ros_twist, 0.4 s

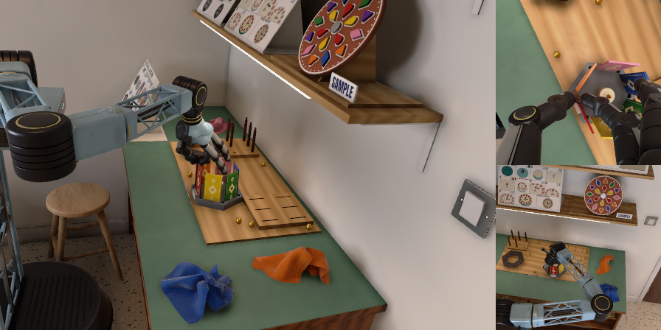R 607 -84 138, 21 29 -94, 90 -44 6, 7, tips 0 -17 175, 30 94 177, 0 13 178, -30 94 177. Base. Camera 356 -1284 748, 30 84 -45, 95 -28 12

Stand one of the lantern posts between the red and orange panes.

twist: {linear: {x: -0.002, y: 0.002, z: -0.006}, angular: {x: -0.01, y: -0.02, z: 0.00}}
gripper: {position: 0.000}
thumb: {thumb_x: 0.000, thumb_y: 0.000, thumb_z: 0.000}
index: {index_x: 0.000, index_y: 0.000, index_z: 0.000}
middle: {middle_x: 0.000, middle_y: 0.000, middle_z: 0.000}
ring: {ring_x: 0.000, ring_y: 0.000, ring_z: 0.000}
cmd_vel: {linear: {x: 0.000, y: 0.000}, angular: {z: 0.000}}
